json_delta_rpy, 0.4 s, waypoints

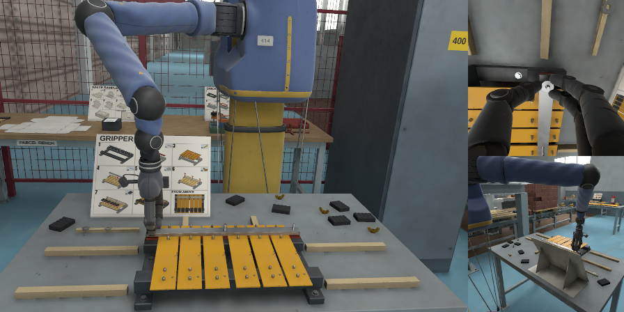R 730 -502 90, -5 1 -100, -100 7 5, 12, tips 0 -19 177, 15 16 177, -15 16 177. Base. Camera 1698 -451 607, -94 17 -30, 17 98 5

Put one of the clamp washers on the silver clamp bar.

{"arm": {"position": {"x": -0.4, "y": -0.1, "z": -3.1}, "rotation": {"roll": 0.0, "pitch": -0.1, "yaw": 0.0}, "grip": 0.20, "thumb": {"thumb_x": 0.0, "thumb_y": -8.1, "thumb_z": -0.2}, "index": {"index_x": 0.0, "index_y": 11.8, "index_z": 0.6}, "middle": {"middle_x": 0.0, "middle_y": 11.4, "middle_z": 0.6}}}
